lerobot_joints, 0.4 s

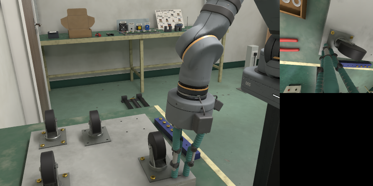R joints -50 33 35 110 -17 37 -45, 529 205 825, 8 -5 -100, 85 -52 10, 19. Torso joints 696. Base. Camera 754 651 1215, -26 -90 -36, -96 29 -2
{"j1.pos": -49.7, "j2.pos": 33.4, "j3.pos": 34.8, "j4.pos": 109.7, "j5.pos": -17.1, "j6.pos": 37.0, "j7.pos": -45.5, "grip.pos": 15, "t1.pos": 695.9, "forward.pos": 0.0, "left.pos": 0.0, "turn_left.pos": 0.0}

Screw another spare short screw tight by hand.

{"j1.pos": -48.3, "j2.pos": 33.1, "j3.pos": 33.4, "j4.pos": 112.3, "j5.pos": -13.8, "j6.pos": 34.1, "j7.pos": -65.9, "grip.pos": 0, "t1.pos": 694.6, "forward.pos": 0.0, "left.pos": -0.1, "turn_left.pos": 0.0}
